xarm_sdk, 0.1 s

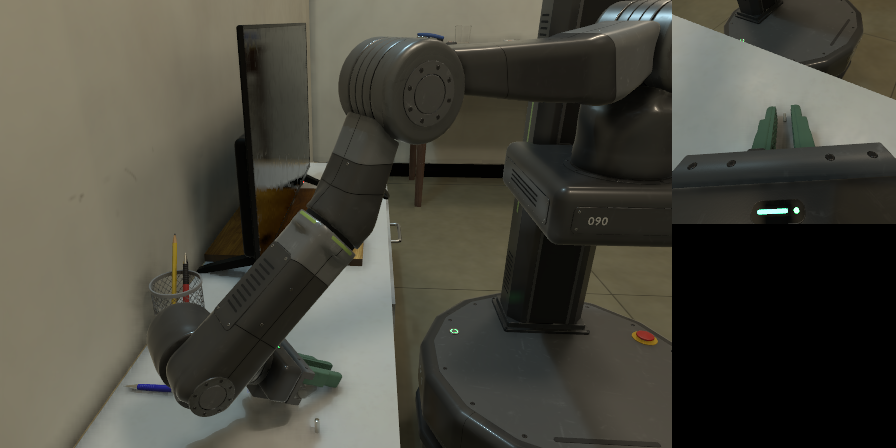R 270 -445 17, -48 68 -56, 81 58 0, 16. Camera 823 -389 481, -92 -7 -39, -7 100 -1
arm.set_servo_cartesian([269.8, -445.4, 16.6, -179.8, -56.1, 125.3])
arm.set_gripper_position(124)

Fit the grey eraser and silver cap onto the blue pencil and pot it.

arm.set_servo_cartesian([269.2, -445.6, 14.7, -179.9, -56.0, 125.4])
